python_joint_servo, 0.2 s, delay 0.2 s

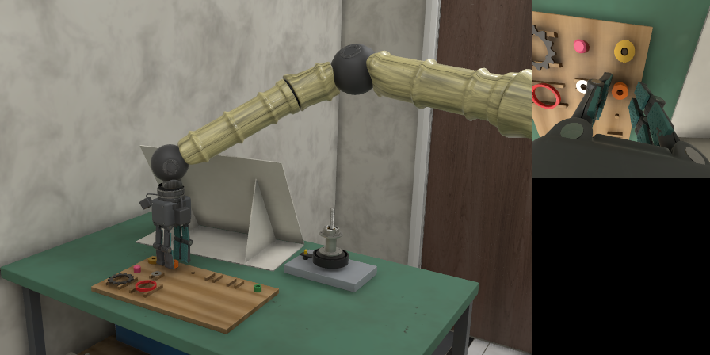R joints 103 44 46 69 -66 -62 -127, 882 -486 42, 0 1 -100, -62 -78 -1, 40. Torso joints 694. Base. Camera 602 861 614, 4 -96 -27, -100 -4 0
arm.servo_j([1.795, 0.775, 0.811, 1.200, -1.156, -1.086, -2.210])
arm.gripper.move(0.040)
torso.move(0.694)
base.move(0.000, 0.000, 0.000)

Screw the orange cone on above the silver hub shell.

arm.servo_j([1.791, 0.773, 0.810, 1.199, -1.155, -1.083, -2.211])
arm.gripper.move(0.016)
